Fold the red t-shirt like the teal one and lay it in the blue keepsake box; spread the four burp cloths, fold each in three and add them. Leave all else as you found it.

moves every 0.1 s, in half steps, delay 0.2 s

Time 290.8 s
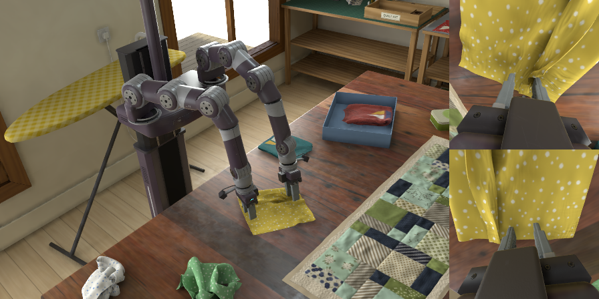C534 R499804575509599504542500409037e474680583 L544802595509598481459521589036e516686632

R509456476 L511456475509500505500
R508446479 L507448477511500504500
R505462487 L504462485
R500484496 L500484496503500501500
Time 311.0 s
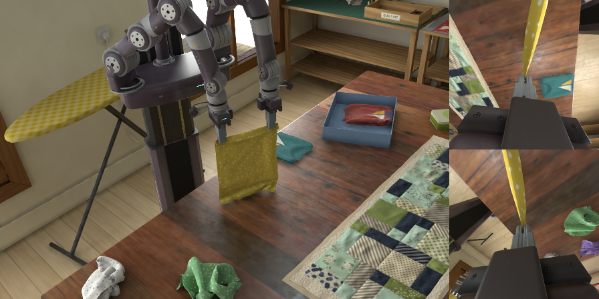C534 R478727588500600500538501407003e452605599 L525725607500600500462500592003e510603625

R512530464 L511530466
R512530464 L512530464
R512530464 L511530462
R512530464 L512530464
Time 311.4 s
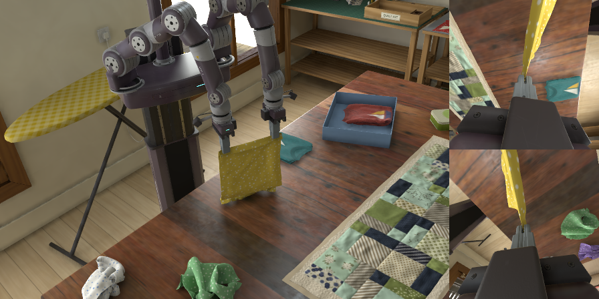C534 R481733581500600500538501407003e454612594 L528732599500600500462500592003e513610619

R512530464 L512530464
R512530464 L513530466
R512530464 L512530464
R513530461 L512530464
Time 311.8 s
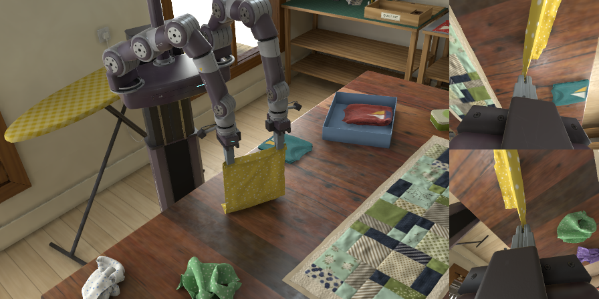C534 R484740574500600501538501407003e456618590 L531738592500600500462500592003e514616615

R513532461 L512532464
R513532461 L513532461
R511532462 L511532462
R511532462 L511530462
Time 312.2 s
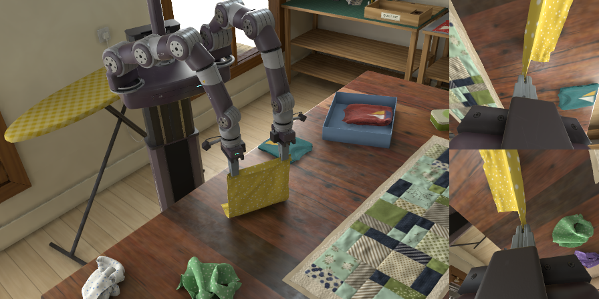C534 R488748564500600501538501407003e457630584 L534746583500600500462500592003e516627609

R511532462 L512532464
R512528464 L513530466
R508516479 L508518479
R501506493
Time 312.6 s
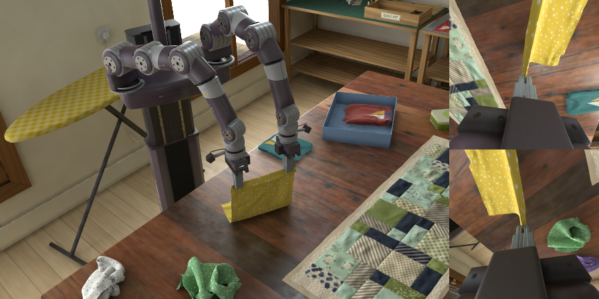C534 R491755556500600501538501408003e457640580 L538754575500600500462500592003e517637605

hold
hold
hold
hold
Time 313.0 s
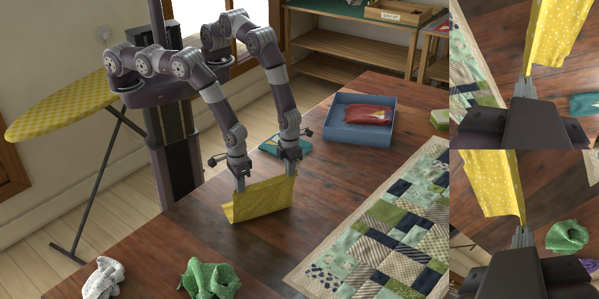C534 R491756555500600500538500407003e457641579 L538754574500600500462500592003e518638605

L497498499
L497498497
hold
L496496502
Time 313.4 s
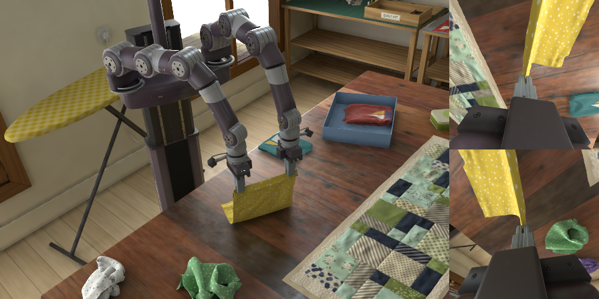C534 R491756555500600500538500407003e457641579 L538754574500600500462500592003e517638605

hold
hold
hold
R498496501
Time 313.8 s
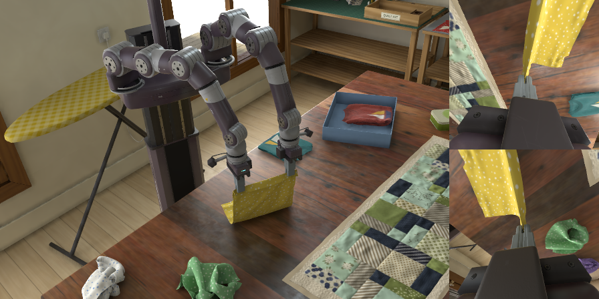C534 R491756555500600500538500407003e457641579 L538754574500600500462500592003e517638605

hold
Re498504501 L498496501e500504500
Le499504503
Re496504502 Le497506503
Re496504502 Le497506503
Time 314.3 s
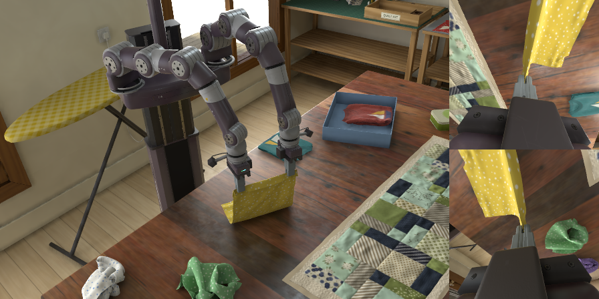C534 R492756555500600500538500407003e457642580 L538754574500600500462500592003e517638605

Re495508502 Le495508504
R496496502e495508504 Le496508506
Re494508505 Le494508507
Re494510505 Le495510509
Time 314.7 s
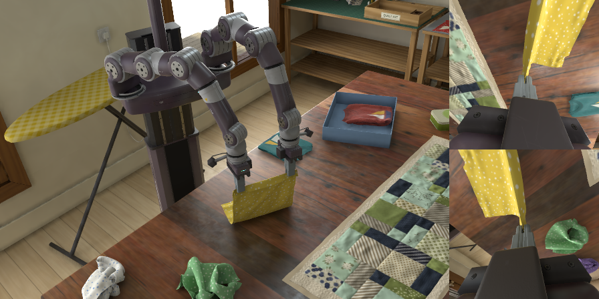C534 R492755555500600500538500407003e456642580 L538754574501600500462501592003e516639607

Re494512505 Le495512509
Re492512506 Le495512509
Re492514506 Le493514510
Re492514506 Le493514510
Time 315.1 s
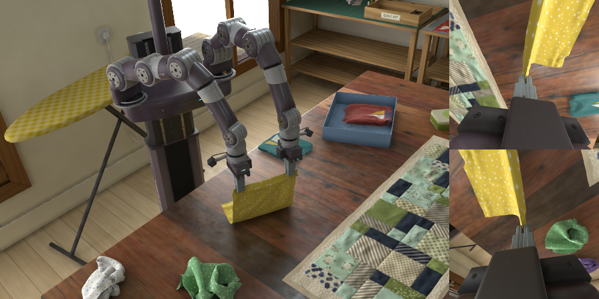C534 R492755555500600500538500407003e455643581 L538754574501600499462501592003e516640608

Re492514506 Le493514510
R496498502e492514506 Le495514509
R496498502e492516506 Le495514509
R496500502e492516506 Le495516509
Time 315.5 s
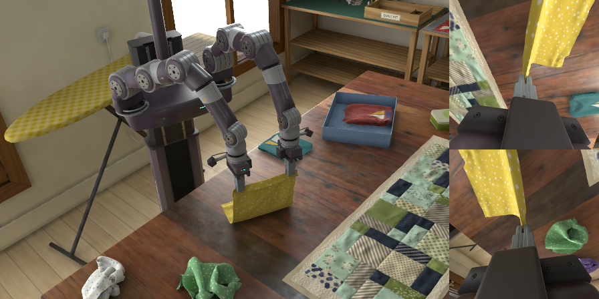C534 R492755555500600500538500407003e452646583 L538754574501600500462501592003e514643611

Re494514505 Le494516507
Re495512504 L497498499e497512503
Re496510502 Le498510501
R496500502
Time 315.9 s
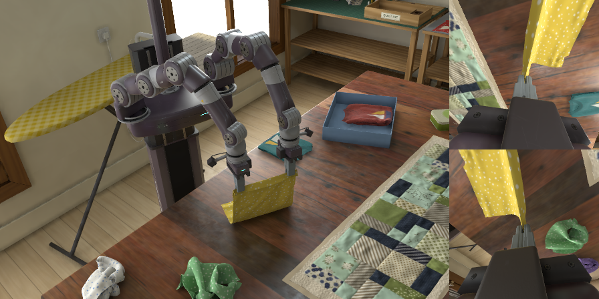C534 R492755555500600500538500407003e450648584 L538754574501600500462501592003e512645613

hold
hold
hold
hold
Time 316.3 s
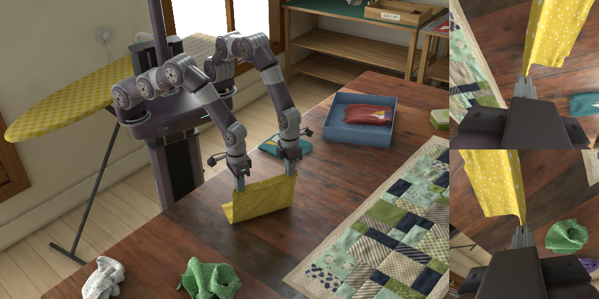C534 R491755555500600500538500407003e450649585 L538754574501600500462500592003e512645613

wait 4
R489500516 L491498515500502500500
R483500532498502501500 L483498530
R479498542 L479498540500502500500
R479498542500502500500 L479500542500502500500
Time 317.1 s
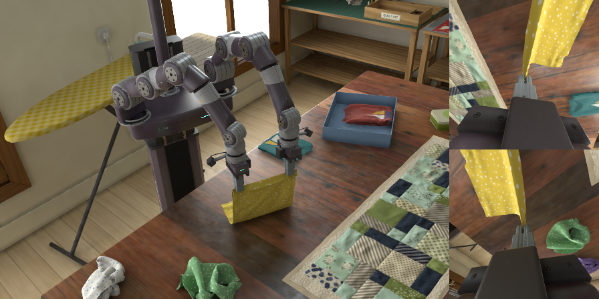C534 R490756558500600500537500407003e450647586 L537754576500600500462500593003e512644615

R479500542500502500500 L480500539500504500500
R479504542500502500500 L480502539
R478506545 L480506544
R479510547 L479510547503500501500
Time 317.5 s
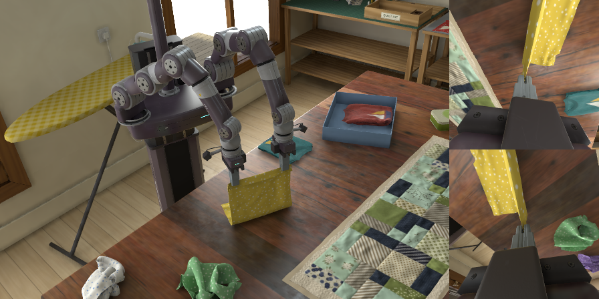C534 R486756567500600499536499407003e450643590 L533755585500600499464501593003e510640618

R479516551 L478516549
R481522550 L479520551
R481526550 L481524550
R482526548 L482524548
